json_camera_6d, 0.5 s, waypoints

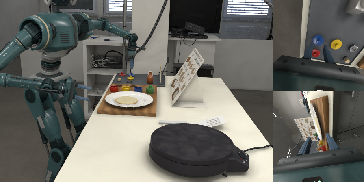R -260 15 1610, 96 21 21, -26 93 27, 50. L -34 -180 2214, -2 95 31, -7 31 -95, 33. Base. Camera 1432, 3 -95 -30
{"right": {"position": [-0.260, 0.015, 1.610], "rotation": [0.135, 0.310, -0.941, -0.259, 0.928, 0.268], "gripper": 0.050}, "left": {"position": [-0.034, -0.180, 2.214], "rotation": [0.997, 0.042, -0.062, -0.072, 0.306, -0.949], "gripper": 0.033}, "base": [0.000, 0.000, 0.000]}

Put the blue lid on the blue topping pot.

{"right": {"position": [-0.260, 0.015, 1.610], "rotation": [0.135, 0.309, -0.941, -0.258, 0.928, 0.268], "gripper": 0.050}, "left": {"position": [-0.034, -0.135, 2.229], "rotation": [0.997, 0.046, -0.067, -0.078, 0.298, -0.952], "gripper": 0.033}, "base": [0.000, 0.000, 0.000]}
